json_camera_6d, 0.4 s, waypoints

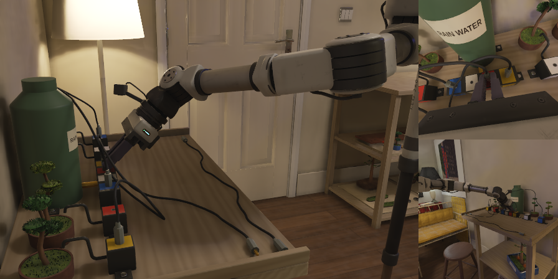R -216 47 824, -68 74 1, -31 -30 90, 11. Base. Camera 361, 0 -95 -31
{"arm": {"position": [-0.216, 0.047, 0.824], "rotation": [-0.667, -0.610, -0.429, -0.310, -0.296, 0.903], "gripper": 0.011}, "base": [0.000, 0.000, 0.000]}

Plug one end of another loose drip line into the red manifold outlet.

{"arm": {"position": [-0.215, 0.046, 0.824], "rotation": [-0.667, -0.610, -0.428, -0.310, -0.296, 0.904], "gripper": 0.023}, "base": [0.000, 0.000, 0.000]}
